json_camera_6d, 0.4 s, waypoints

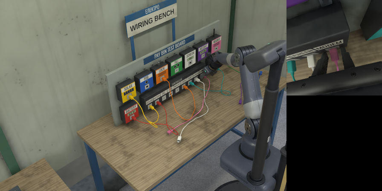R 406 -133 2143, -29 42 86, 77 -43 47, 34. Base. Camera 1242, -8 -81 -58
{"arm": {"position": [0.406, -0.133, 2.143], "rotation": [-0.569, -0.798, 0.199, 0.769, -0.432, 0.472], "gripper": 0.034}, "base": [0.000, 0.000, 0.000]}

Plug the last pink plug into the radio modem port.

{"arm": {"position": [0.392, -0.105, 2.003], "rotation": [-0.756, -0.641, 0.132, 0.561, -0.531, 0.635], "gripper": 0.034}, "base": [0.000, 0.000, 0.000]}
